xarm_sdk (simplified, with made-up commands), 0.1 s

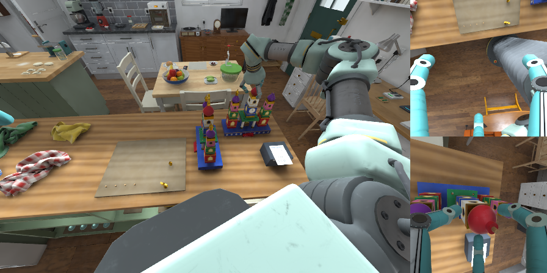R 562 -549 282, 10 -42 -90, -71 -66 23, 64, tips 0 -39 146, 36 21 146, -35 19 146. L 371 259 532, 0 0 -100, 0 -100 0, 142, tips 0 82 147, 71 -41 147, -71 -41 147. Base. Head -26 49. Camera 96 -35 671, 58 -28 -76, -44 -90 0
right.set_servo_cartesian([562.3, -548.8, 281.5, 165.6, -21.3, -42.0])
right.set_gripper_position(383)
right.move_thumb(0.0, -38.6, 145.7)
right.move_index(36.2, 21.2, 146.1)
right.move_middle(-34.5, 19.5, 146.1)
left.set_servo_cartesian([371.2, 258.6, 532.3, 179.9, 0.1, 0.1])
left.set_gripper_position(850)
left.move_thumb(0.0, 82.0, 146.6)
left.move_index(71.1, -41.0, 146.5)
left.move_middle(-71.1, -41.0, 146.5)
base.move(0.0, 0.0, 0.0)
head.move(-25.9, 49.4)

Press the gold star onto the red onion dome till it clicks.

right.set_servo_cartesian([562.4, -547.8, 282.8, 165.6, -21.3, -41.9])
right.set_gripper_position(398)
right.move_thumb(0.0, -40.4, 146.8)
right.move_index(35.8, 20.7, 147.0)
right.move_middle(-36.0, 20.9, 146.9)
left.set_servo_cartesian([371.1, 258.9, 532.2, 179.8, 0.1, 0.1])
base.move(0.0, -0.1, 0.0)
head.move(-25.8, 49.4)
